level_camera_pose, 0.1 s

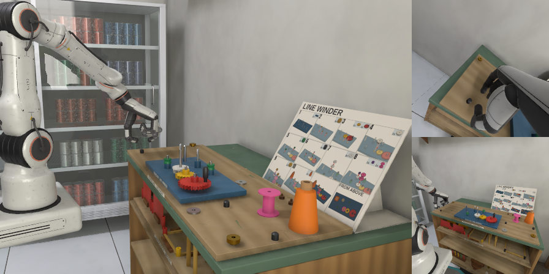R -250 329 1469, 0 100 -2, 92 1 40, 21, tips 24 37 154, 24 96 157, 9 62 105, -14 57 93, -31 55 85. Base. Camera 389, 0 20 98, 100 -2 0
R438582617500600498592501540021t500500500i500500500m500500500r500500500l500500500 B500500500

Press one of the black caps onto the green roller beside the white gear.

R436586620500600499592501538021i500499500
